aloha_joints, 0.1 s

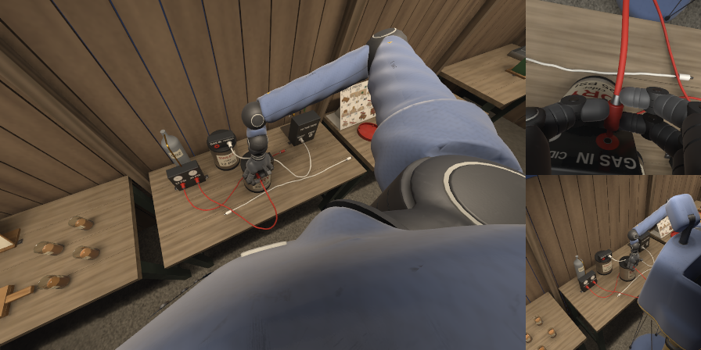R joints 84 46 -111 127 -72 -18 74, 523 -212 224, -2 1 -100, -9 100 1, 8, tips 0 -15 156, 15 15 159, -15 16 159. Torso joints 931. Base. Head -26 58. Camera 119 -38 971, 47 -23 -85, -44 -90 0
[1.462, 0.802, -1.936, 2.218, -1.252, -0.307, 1.286, 0.05, 0.000, -0.015, 0.156, 0.015, 0.015, 0.159, -0.015, 0.016, 0.159, 0.931, 0.000, 0.000, 0.000, -0.454, 1.013]

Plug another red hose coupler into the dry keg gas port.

[1.463, 0.798, -1.932, 2.204, -1.252, -0.303, 1.270, 0.00, 0.000, 0.004, 0.144, 0.015, -0.002, 0.149, -0.015, -0.002, 0.149, 0.931, 0.000, 0.000, 0.000, -0.452, 1.013]
